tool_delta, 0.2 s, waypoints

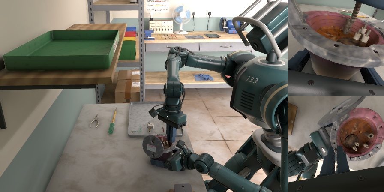R 104 568 896, -1 100 -1, -63 1 77, 7. L 69 681 935, -73 28 62, 64 -1 77, 97. Base. Camera 703, 0 39 92, 100 1 0

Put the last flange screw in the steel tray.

R452560493507514485493 L500500499500499499491
